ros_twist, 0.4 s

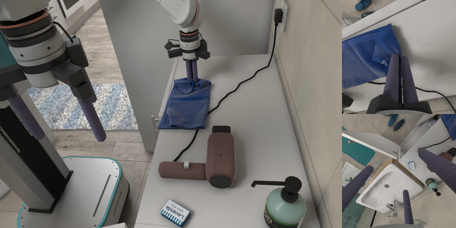R 565 -347 286, 0 0 -100, 0 100 0, 116. L 703 151 38, 0 1 -100, 14 99 1, 9. Camera 818 -636 563, -21 73 -65, 98 16 -13

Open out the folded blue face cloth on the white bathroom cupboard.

right_twist: {linear: {x: 0.000, y: 0.000, z: -0.001}, angular: {x: 0.00, y: 0.00, z: 0.00}}
right_gripper: {position: 0.116}
left_twist: {linear: {x: 0.010, y: 0.055, z: -0.009}, angular: {x: 0.00, y: -0.01, z: 0.00}}
left_gripper: {position: 0.040}
